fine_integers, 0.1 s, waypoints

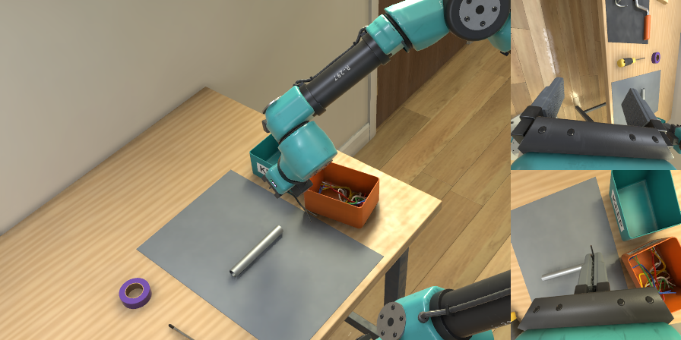R 746 -65 926, 42 -34 -84, -62 -78 1, 1. L 546 383 967, 65 8 -76, 60 -67 45, 94. Camera 502 836 1879, 22 -68 -70, -97 -20 -11
74563,-6504,92599,26838,-9278,7882,134,54619,38276,96674,25026,11575,9746,9400

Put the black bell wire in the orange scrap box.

69211,-14052,94706,25497,-8509,10283,0,54616,38234,96668,25027,11583,9751,9400
